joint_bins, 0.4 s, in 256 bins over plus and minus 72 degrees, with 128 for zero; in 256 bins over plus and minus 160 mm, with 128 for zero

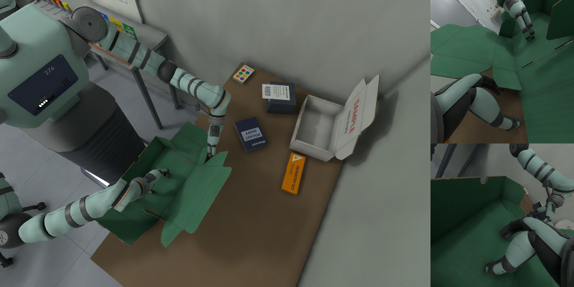R joints 63 39 -50 91 100 -71 -22, 527 -38 794, 14 2 -99, -1 100 2, 61, tips 10 2 104, 18 76 105, 3 75 105. L joints 52 29 -8 74 92 -97 -17, 619 186 807, 4 -6 -100, -45 89 -7, 61, tips 13 -3 104, 17 -76 105, 3 -76 105. Torso joints 178. Base. Camera 806 -107 1574, -22 37 -90, 85 53 1

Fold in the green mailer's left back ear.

128 128 128 128 128 128 128 185 128 128 128 128 128 128 128 128 128 117 130 123 151 138 121 133 192 128 128 128 128 128 128 128 128 128 128 128 128 128
